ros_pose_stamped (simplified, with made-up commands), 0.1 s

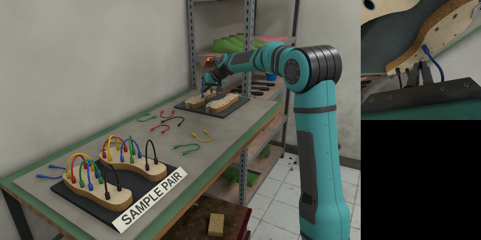R 763 -485 72, 71 -13 -69, 40 88 25, 10. Camera 47 670 490, 56 -73 -39, -81 -58 -6
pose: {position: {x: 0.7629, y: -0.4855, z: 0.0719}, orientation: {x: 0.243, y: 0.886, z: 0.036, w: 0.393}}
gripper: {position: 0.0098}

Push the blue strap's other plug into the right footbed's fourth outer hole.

pose: {position: {x: 0.7714, y: -0.4809, z: 0.0721}, orientation: {x: 0.207, y: 0.877, z: -0.038, w: 0.432}}
gripper: {position: 0.0000}
